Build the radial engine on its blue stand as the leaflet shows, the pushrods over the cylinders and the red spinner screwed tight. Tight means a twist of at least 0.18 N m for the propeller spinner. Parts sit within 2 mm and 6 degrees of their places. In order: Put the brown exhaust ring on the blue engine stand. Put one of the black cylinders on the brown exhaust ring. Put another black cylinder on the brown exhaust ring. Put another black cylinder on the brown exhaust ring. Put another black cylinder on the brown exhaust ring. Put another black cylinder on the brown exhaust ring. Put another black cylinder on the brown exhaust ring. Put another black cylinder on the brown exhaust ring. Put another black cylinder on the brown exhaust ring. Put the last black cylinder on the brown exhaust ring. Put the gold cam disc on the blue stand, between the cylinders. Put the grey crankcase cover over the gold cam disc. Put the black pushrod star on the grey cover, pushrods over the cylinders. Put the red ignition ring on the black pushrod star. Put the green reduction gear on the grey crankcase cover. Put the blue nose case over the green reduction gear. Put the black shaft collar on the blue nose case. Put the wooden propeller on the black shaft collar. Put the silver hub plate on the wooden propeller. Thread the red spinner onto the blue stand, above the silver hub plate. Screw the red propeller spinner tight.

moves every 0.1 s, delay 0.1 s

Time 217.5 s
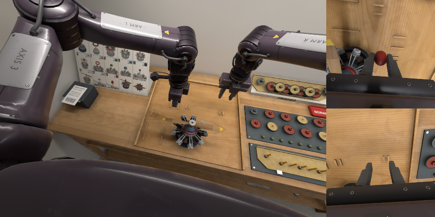C558 R574633348500600500598500478037e597532283 L517627334500600500522499597026e449530321 E513558

L521477460e519481494
L520482462e521481492
L518488465
L514495472
L509500481
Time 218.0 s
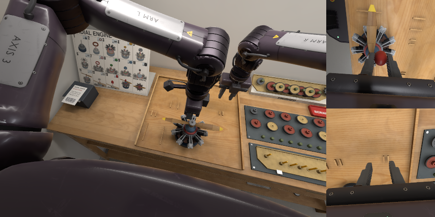C558 R574633348500600500598500478037e597532284 L528617314500600500522500597026e459522318 E513558

L504501490
hold
hold
hold
hold
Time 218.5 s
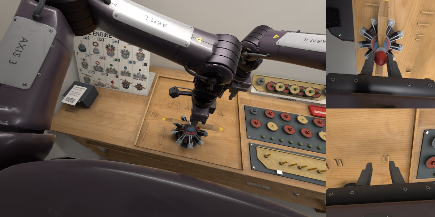C558 R574633348500600500598500478037e597532284 L530618311500600500522500597026e461523318 E513558

hold
L498500500
hold
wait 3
L498501499
L498502499
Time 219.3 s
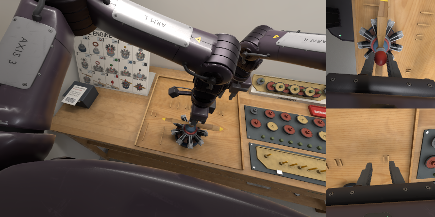C558 R574633348500600500598500478037e597532284 L530618311500600500522500597026e460523318 E513558

L498504499
L499505499
L499505499
L499504499
hold
